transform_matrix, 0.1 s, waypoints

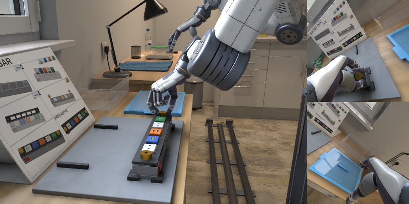R 309 -410 236, 0 0 -100, 100 0 0, 96, tips 15 -12 123, 21 106 124, 4 106 125, -13 107 122, -28 104 102. L 364 -61 73, 0 0 -100, -97 -24 0, 22, tips 15 -28 124, 24 -63 126, 6 -66 126, -10 -40 66, -22 -39 59. Base. Camera 275 823 368, 13 -95 -28, -99 -14 0
right matrix: 0.000 1.000 0.000 0.309 1.000 0.000 0.000 -0.410 0.000 0.000 -1.000 0.236; gripper: 0.096; thumb: 0.015 -0.012 0.123; index: 0.021 0.106 0.124; middle: 0.004 0.106 0.125; ring: -0.013 0.107 0.122; little: -0.028 0.104 0.102
left matrix: 0.235 -0.972 -0.003 0.364 -0.972 -0.235 0.001 -0.061 -0.002 0.002 -1.000 0.073; gripper: 0.022; thumb: 0.015 -0.028 0.124; index: 0.024 -0.063 0.126; middle: 0.006 -0.066 0.126; ring: -0.010 -0.040 0.066; little: -0.022 -0.039 0.059
base: 0.000 0.000 0.000

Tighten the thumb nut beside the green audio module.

left matrix: 0.226 -0.974 -0.004 0.363 -0.974 -0.226 0.001 -0.062 -0.001 0.003 -1.000 0.073; gripper: 0.004; thumb: 0.016 -0.042 0.120; index: 0.023 -0.054 0.123; middle: 0.006 -0.059 0.123; ring: -0.010 -0.040 0.064; little: -0.021 -0.039 0.057
base: 0.000 0.000 -0.001
